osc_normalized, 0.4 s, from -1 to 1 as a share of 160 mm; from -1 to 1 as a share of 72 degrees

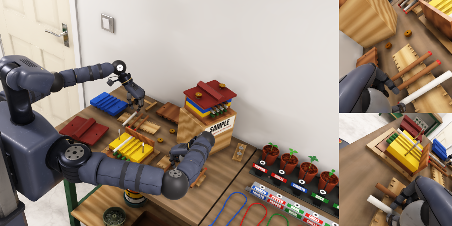R 468 -385 28, 0 -1 -100, -3 100 -1, 2, tips 15 34 125, 16 58 126, 6 43 74, -10 41 66, -22 39 59. L 658 -8 52, 0 0 -100, -12 99 0, 9, tips 16 -30 124, 15 -63 125, 6 -44 74, -10 -40 66, -22 -39 60. Base. Camera -501 -908 1153, 68 41 -61, 56 -83 7

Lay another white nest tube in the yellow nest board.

[-0.005, 0.004, 0.009, 0.000, 0.000, 0.000, 1.00, 0.006, 0.042, -0.016, 0.007, -0.048, -0.018, 0.002, -0.001, -0.017, 0.000, 0.000, -0.020, 0.005, 0.000, -0.019, 0.000, 0.000, 0.000, 0.000, 0.000, 0.000, 0.81, 0.000, 0.000, 0.000, 0.000, 0.000, 0.000, 0.000, 0.000, 0.000, 0.000, 0.000, 0.000, 0.000, 0.000, 0.000, 0.000, 0.000, 0.000]
